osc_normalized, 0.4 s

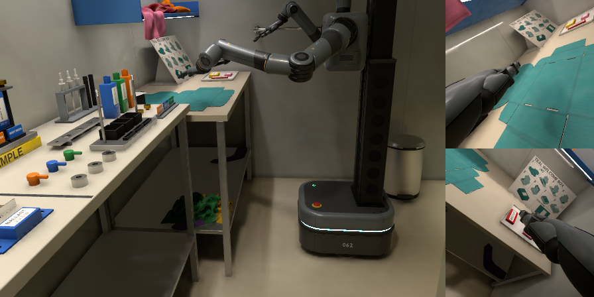R 387 -466 1006, 0 0 -100, 100 0 0, 28, tips 58 103 74, 33 142 96, 6 152 102, -22 144 97. L 682 250 882, 16 -29 -95, -69 65 -31, 27, tips 58 -103 74, 33 -140 100, 6 -153 102, -22 -144 98. Base. Camera 285 1884 1187, 17 -93 -33, -99 -16 -5

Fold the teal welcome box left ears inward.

[0.000, 0.000, 0.000, 0.000, 0.000, 0.000, 0.42, 0.000, 0.000, 0.000, 0.000, 0.000, 0.000, 0.000, 0.000, 0.000, 0.000, 0.000, 0.000, 0.024, 0.085, -0.041, -0.005, -0.056, 0.013, 0.44, 0.000, 0.000, 0.000, 0.000, 0.000, 0.000, 0.000, 0.000, 0.000, 0.000, 0.000, 0.000, 0.000, 0.000, 0.000]
